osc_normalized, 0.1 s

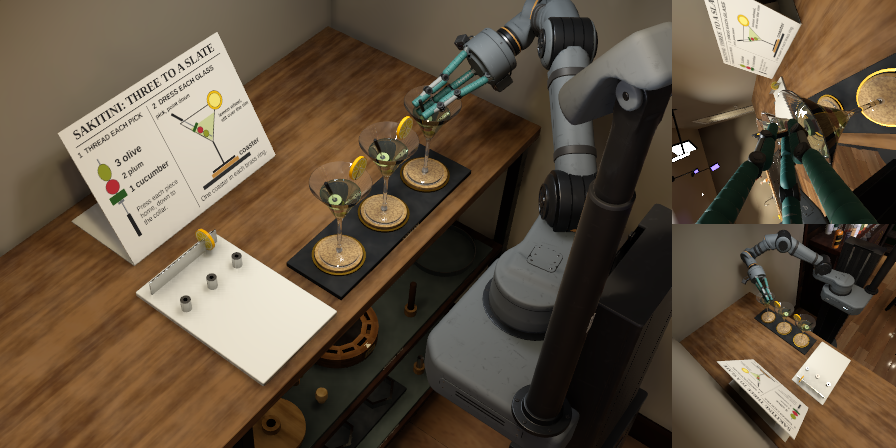R 469 -275 215, 33 84 -42, 37 -53 -76, 19. Camera -268 945 1369, 42 -54 -73, -78 -62 1

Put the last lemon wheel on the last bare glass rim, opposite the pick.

[-0.019, -0.046, 0.029, 0.000, 0.000, 0.000, 0.70]
